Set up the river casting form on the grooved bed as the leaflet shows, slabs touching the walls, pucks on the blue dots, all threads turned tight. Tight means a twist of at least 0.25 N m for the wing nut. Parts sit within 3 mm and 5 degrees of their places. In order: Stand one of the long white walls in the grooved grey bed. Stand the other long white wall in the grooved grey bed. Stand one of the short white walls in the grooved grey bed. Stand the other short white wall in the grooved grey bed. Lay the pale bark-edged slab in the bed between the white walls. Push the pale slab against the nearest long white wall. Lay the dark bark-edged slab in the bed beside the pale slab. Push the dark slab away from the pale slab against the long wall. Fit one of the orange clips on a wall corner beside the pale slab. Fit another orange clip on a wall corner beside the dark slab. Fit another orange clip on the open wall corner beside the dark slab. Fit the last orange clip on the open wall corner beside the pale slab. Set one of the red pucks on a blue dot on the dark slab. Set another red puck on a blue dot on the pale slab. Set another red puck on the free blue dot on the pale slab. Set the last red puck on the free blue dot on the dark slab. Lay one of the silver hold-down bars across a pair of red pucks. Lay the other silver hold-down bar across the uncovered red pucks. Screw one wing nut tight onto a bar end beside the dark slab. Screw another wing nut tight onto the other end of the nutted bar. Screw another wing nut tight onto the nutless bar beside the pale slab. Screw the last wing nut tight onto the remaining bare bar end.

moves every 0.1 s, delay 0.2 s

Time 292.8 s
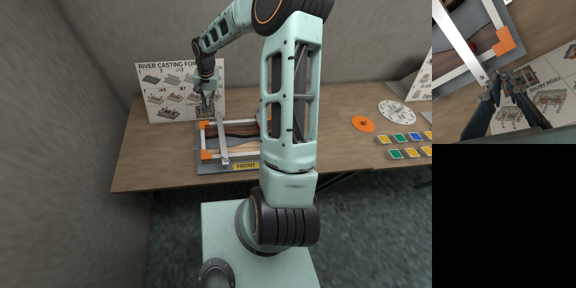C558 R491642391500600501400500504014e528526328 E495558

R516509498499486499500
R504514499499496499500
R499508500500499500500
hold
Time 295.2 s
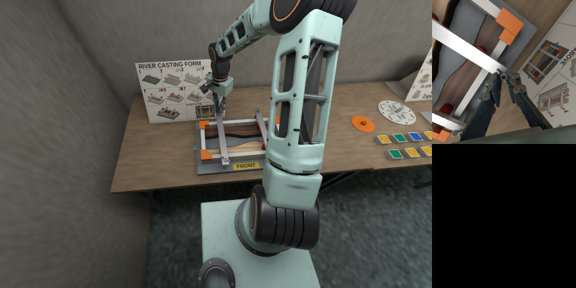C558 R502646390500600501431499573014e533524326 E495558

R501501500500557500500
R501501500500556500500
R500501500500556500500
R500501500500555500500
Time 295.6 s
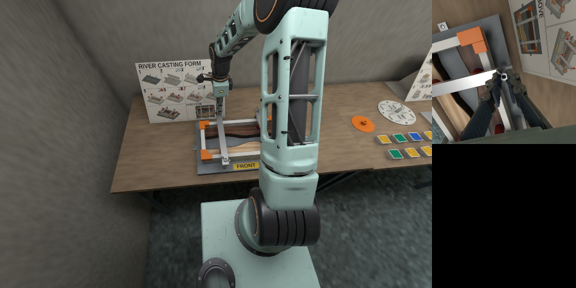C558 R502646390500600501511499599014e525522324 E495558

R500501500500556500500
R500501500499556500500
R500501500500556500500
R500501500500557500500
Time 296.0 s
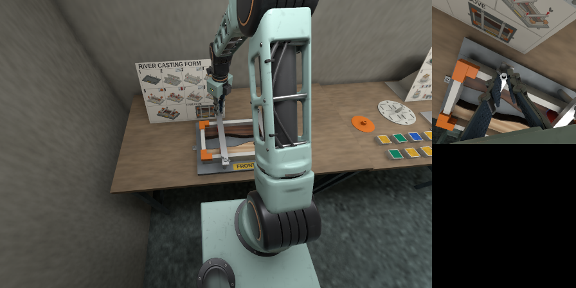C558 R502646390500600501574500567014e520522323 E495558

R500501500500556500500
R500501500500557500500
R500501500500557500500
R500501500500556500500
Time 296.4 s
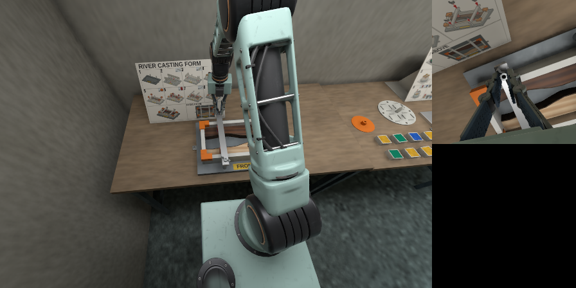C558 R502647390500600501597501478014e510522321 E495558

R500501500500556500500
R500501500500557500500
R500501500500556500500
R500501500500556500500
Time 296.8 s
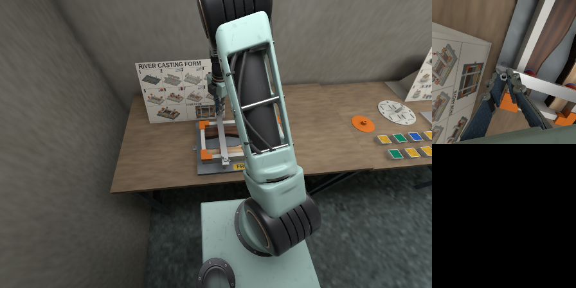C558 R502647390500600501547501412014e503524319 E495558

R501501500500557500500
R501501500500556500500
R501501500500555500500
R501501500500556499500
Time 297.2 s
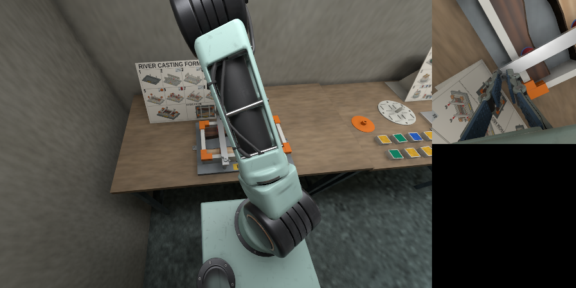C558 R502647390499600501475500403014e497526318 E495558

R501501500500556499500
R501501500500555500500
R501501500500554500500
R501501500500546500500
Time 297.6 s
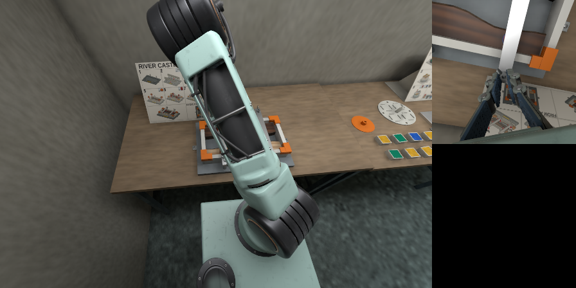C558 R502647390499600501411500454014e490529317 E495558

R501501500499537500500
R501501500499520500500
R501501500500507499500
hold
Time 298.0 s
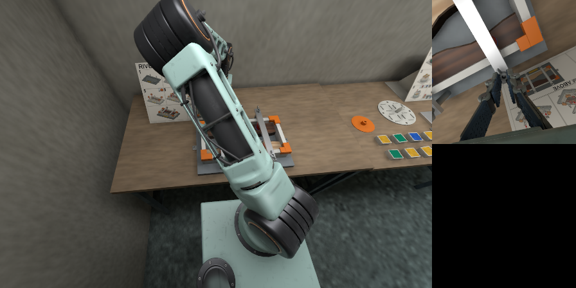C558 R502647390499600500401499516014e483533316 E495558

hold
R501501500500500500540
hold
hold
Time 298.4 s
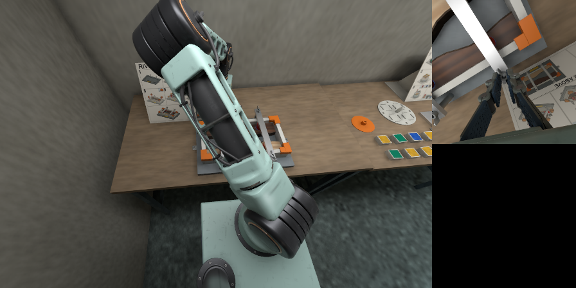C558 R502647390499600500402499518014e483533316 E495558

hold
hold
hold
R500500500500497500500
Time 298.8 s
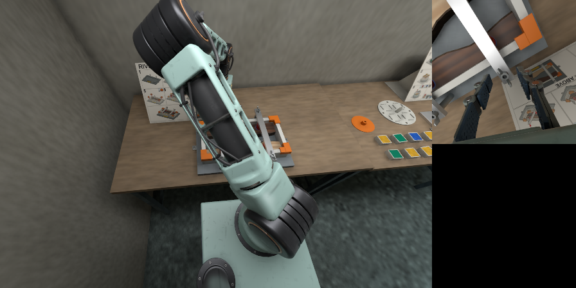C558 R502647390500600500402499518054e483533316 E495558

R499500500500485500500
R500500500500470500500e506496501
R500500500500456500500
R500500500500446500500
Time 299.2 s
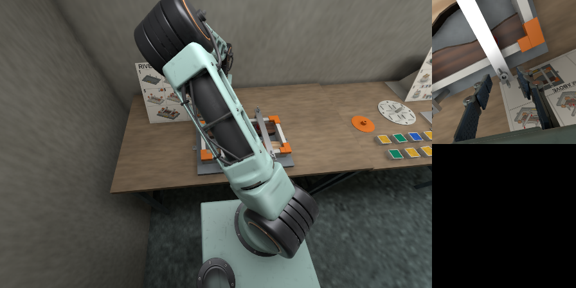C558 R502647390500600500400500495054e484532316 E495558

R500499500500443500500
R500499500500442500500
R500500500500441500500
R500500500500441500500
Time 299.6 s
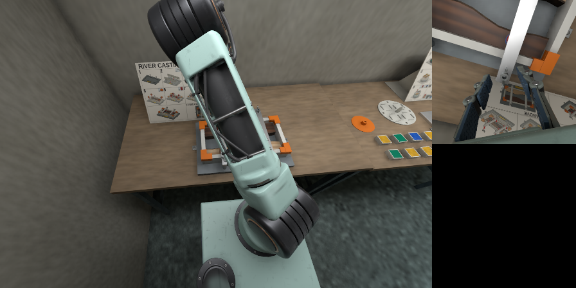C558 R502647390500600500437500422054e492528317 E495558

R500500500500441500500
R500499500500443500500
R500500500499442500500
R500500500500441500500
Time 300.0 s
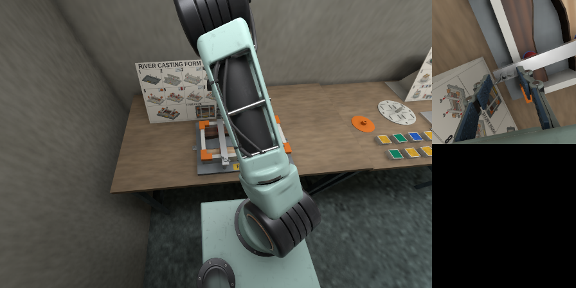C558 R502647390500600501510501400054e498525319 E495558

R500500500500442500500
R500499499499442500500
R500499500499442500500
R500500500500442500500
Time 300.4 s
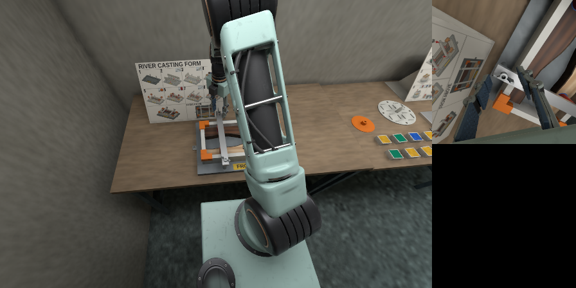C558 R502647390500600500589500454054e508523321 E495558

R500500500500442501500
R500500500500441501500
R501500500500440500500
R500500500500442500500
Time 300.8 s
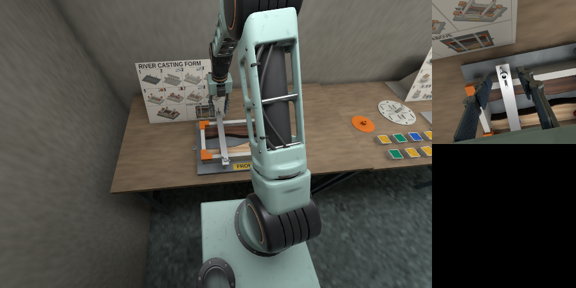C558 R502647390500600501592500540054e517522322 E495558

R500500500499442500500
R500501500500441500500e514502504
R500501500500442500500
R499500499500441500500
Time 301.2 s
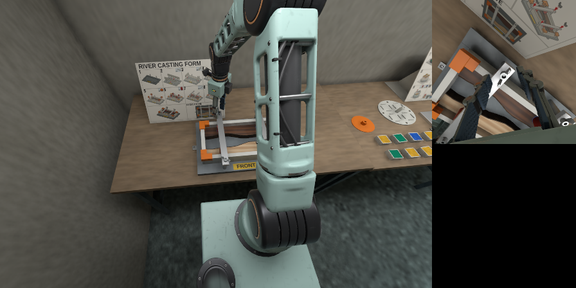C558 R502647390500600501528499596054e524522324 E495558

R500500500500441500500
R501500500500442500500
R500500500500443500500
R500500500500444500500
